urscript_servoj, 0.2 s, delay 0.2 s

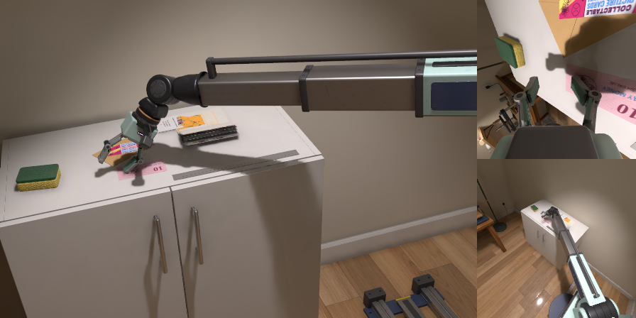R joints 36 83 213 220 29 -53 43, 913 -524 29, 64 0 -77, -77 0 -64, 64. Torso joints 617. Base. Camera 944 721 770, -23 -82 -53, -95 30 -5
servoj([0.6317, 1.4540, 0.213, 0.220, 0.4978, -0.9207, 0.7430])
rq_move(84)
set_torso([0.617])
set_base([0.000, 0.000, 0.0000])

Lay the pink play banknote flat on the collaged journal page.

servoj([0.6949, 1.4437, 0.180, 0.186, 0.5347, -0.9438, 0.6694])
rq_move(85)
